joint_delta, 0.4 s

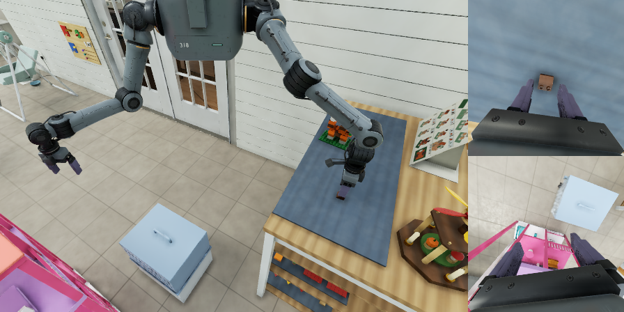R joints 16 15 41 74 1 -96 -44, 415 -602 947, 0 0 -100, 0 100 0, 94. L joints 73 16 120 54 60 1 -96, 443 590 920, 0 0 -100, -92 38 0, 48. Torso joints 611. Base. Camera 1065 198 1698, -71 -6 -70, -6 100 -2

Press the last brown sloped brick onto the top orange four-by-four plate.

L487505504480497499499500
